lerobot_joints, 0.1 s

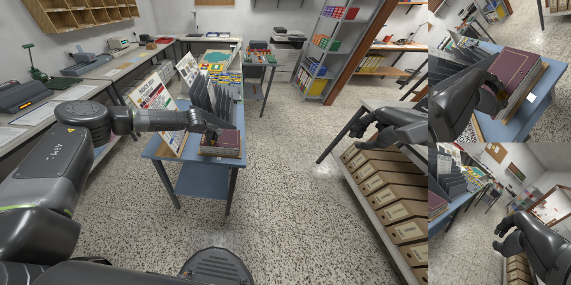R joints 128 89 -101 139 -115 71 -126, 388 -323 341, 34 -1 -94, 94 -2 34, 14, tips 15 32 124, 23 61 125, 6 62 126, -10 40 66, -22 39 59. L joints 90 29 -110 83 64 -41 49, 584 95 79, 0 0 -100, -93 37 0, 17, tips 18 -29 124, 24 -62 125, 5 -59 125, -10 -43 56, -22 -42 51. Torso joints 373. Base. Head 8 45. Camera 73 10 597, 70 10 -71, 14 -99 0
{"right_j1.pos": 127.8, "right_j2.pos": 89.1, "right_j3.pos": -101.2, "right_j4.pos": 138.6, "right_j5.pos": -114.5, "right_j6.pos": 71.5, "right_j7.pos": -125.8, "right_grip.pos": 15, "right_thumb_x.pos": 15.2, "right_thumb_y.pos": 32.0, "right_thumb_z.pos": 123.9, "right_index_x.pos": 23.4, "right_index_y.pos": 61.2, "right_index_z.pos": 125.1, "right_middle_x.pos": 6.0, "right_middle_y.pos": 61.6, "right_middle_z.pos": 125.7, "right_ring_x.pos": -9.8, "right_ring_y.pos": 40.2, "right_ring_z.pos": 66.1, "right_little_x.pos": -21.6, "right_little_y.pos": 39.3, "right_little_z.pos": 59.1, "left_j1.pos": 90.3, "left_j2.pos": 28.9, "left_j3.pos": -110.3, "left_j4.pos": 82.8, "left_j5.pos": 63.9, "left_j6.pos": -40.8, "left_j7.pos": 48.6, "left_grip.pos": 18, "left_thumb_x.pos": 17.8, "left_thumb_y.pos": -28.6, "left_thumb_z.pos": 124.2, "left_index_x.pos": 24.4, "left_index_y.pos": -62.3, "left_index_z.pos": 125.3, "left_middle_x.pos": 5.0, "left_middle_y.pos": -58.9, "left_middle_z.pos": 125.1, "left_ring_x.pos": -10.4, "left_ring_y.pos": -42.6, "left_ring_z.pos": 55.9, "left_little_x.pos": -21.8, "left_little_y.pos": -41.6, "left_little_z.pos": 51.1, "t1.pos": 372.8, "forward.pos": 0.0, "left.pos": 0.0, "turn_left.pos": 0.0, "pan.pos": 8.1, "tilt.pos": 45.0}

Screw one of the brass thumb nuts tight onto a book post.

{"right_j1.pos": 127.8, "right_j2.pos": 89.2, "right_j3.pos": -101.2, "right_j4.pos": 138.6, "right_j5.pos": -114.6, "right_j6.pos": 71.5, "right_j7.pos": -125.8, "right_grip.pos": 15, "right_thumb_x.pos": 15.2, "right_thumb_y.pos": 31.8, "right_thumb_z.pos": 123.9, "right_index_x.pos": 23.3, "right_index_y.pos": 61.1, "right_index_z.pos": 125.1, "right_middle_x.pos": 5.9, "right_middle_y.pos": 62.0, "right_middle_z.pos": 125.1, "right_ring_x.pos": -9.8, "right_ring_y.pos": 40.2, "right_ring_z.pos": 66.2, "right_little_x.pos": -21.4, "right_little_y.pos": 39.3, "right_little_z.pos": 59.1, "left_j1.pos": 89.8, "left_j2.pos": 27.9, "left_j3.pos": -109.6, "left_j4.pos": 83.9, "left_j5.pos": 58.3, "left_j6.pos": -46.1, "left_j7.pos": 59.7, "left_grip.pos": 4, "left_thumb_x.pos": 17.8, "left_thumb_y.pos": -29.6, "left_thumb_z.pos": 124.2, "left_index_x.pos": 24.4, "left_index_y.pos": -62.3, "left_index_z.pos": 126.3, "left_middle_x.pos": 5.0, "left_middle_y.pos": -58.9, "left_middle_z.pos": 126.1, "left_ring_x.pos": -10.5, "left_ring_y.pos": -42.3, "left_ring_z.pos": 55.9, "left_little_x.pos": -21.0, "left_little_y.pos": -40.8, "left_little_z.pos": 51.9, "t1.pos": 372.8, "forward.pos": 0.0, "left.pos": -0.1, "turn_left.pos": 0.0, "pan.pos": 8.0, "tilt.pos": 45.0}
